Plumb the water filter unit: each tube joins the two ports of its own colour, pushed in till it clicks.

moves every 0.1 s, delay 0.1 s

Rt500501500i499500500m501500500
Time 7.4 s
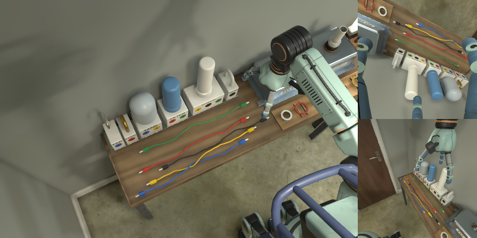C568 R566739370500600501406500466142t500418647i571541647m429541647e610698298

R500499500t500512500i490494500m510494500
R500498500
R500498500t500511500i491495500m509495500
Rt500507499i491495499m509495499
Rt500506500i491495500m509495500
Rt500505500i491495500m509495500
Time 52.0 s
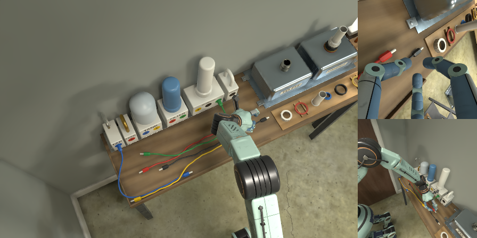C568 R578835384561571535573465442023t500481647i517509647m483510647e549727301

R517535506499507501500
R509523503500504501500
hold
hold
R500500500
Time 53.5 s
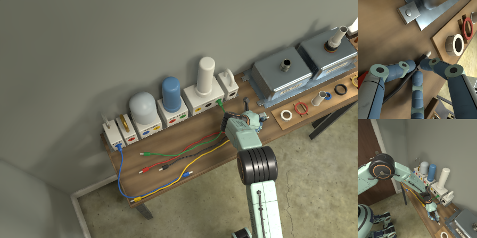C568 R586850388562572532571466438010t500489646i512507647m489507646e553741310

R501509499t500503501i500500499m504497500
Rt500504501i500499500m500499500
Rt500504500
Rt500502501
R504507498t500503499i493495497m506493497
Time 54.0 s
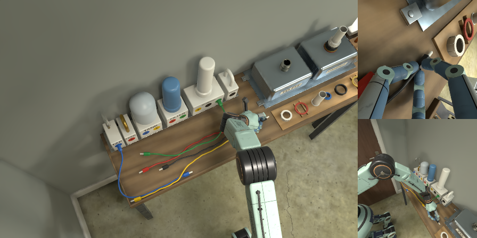C568 R585851388562571532571466438008t500494646i514509648m491510647e553741311

R504498498t500504497i490494495m508491495
R503487498
R502472500
R500465500
R500477500t500505498i498498499m507493496
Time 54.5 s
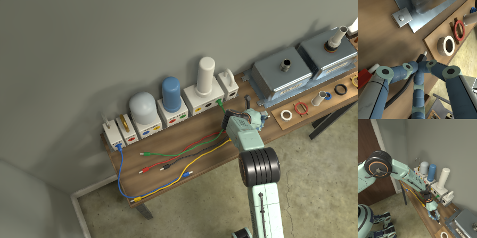C568 R586839388562572532571466438002t500493646i507505644m491508647e554734307

R500493500
R500499500
hold
hold
R505484496501493498500
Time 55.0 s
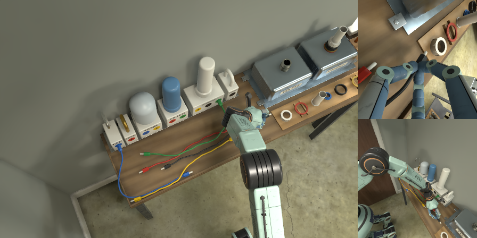C568 R587838387562571532571465439002t500493646i507504645m491508647e554733306

R510469492502485496500
R511464489504483495500
R510465490504483494500
R509466492504483494500
R508468493505483495500
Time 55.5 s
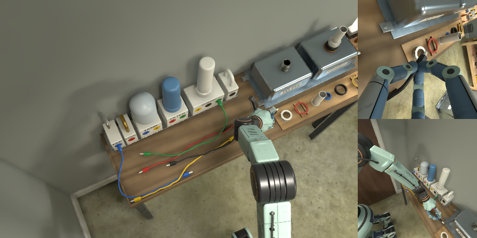C568 R592818383555562556584461462002t500493646i507504645m491508647e558716291

R508468493505483496500
R507469494505483496500
R506471496505483496500
R505472498506483496500
R503473499506483497500
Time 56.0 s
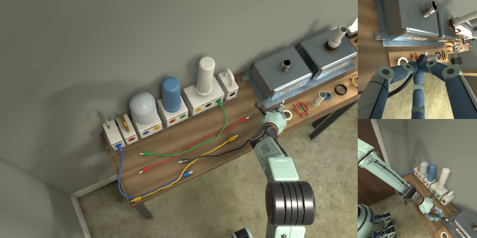C568 R595801381537551578589457486002t500493646i507504645m491508647e563704277

R501474500505482497500
R500476502505482498500
R499479504506482499500
R496482506506482499500
R493486507505482499500
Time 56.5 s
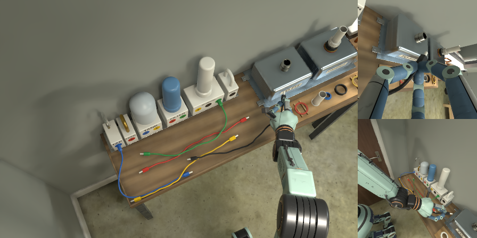C568 R594790383513543590589455509002t500493646i507504645m491508647e567700269

R490490510504482499500
R487495513504481500500i497498498
R482503516503481500500
R478513518501481500500
R475525519500483500500
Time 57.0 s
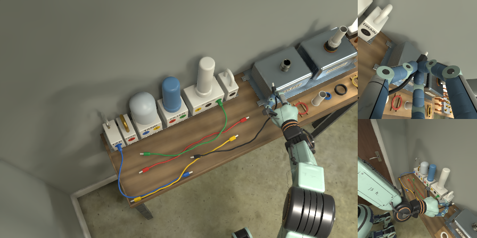C568 R584790390481538591581453536002t500493646i507504644m491508647e572704277

R473535519498485500500
R473541518497488499500
R476544515497491499500
R480547511496494498500
R482548509495496498500
